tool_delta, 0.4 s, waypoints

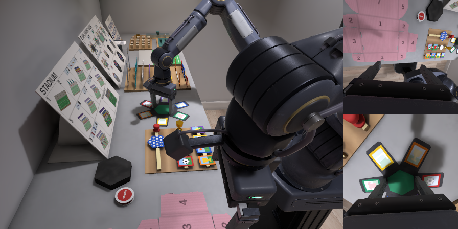R -33 552 852, 0 100 0, -85 0 53, 79. L 92 313 248, -1 97 26, -6 -26 96, 110. Base. Camera 567, 1 57 82, 100 -1 0

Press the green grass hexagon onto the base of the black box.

R500500493500500500497 B500500500
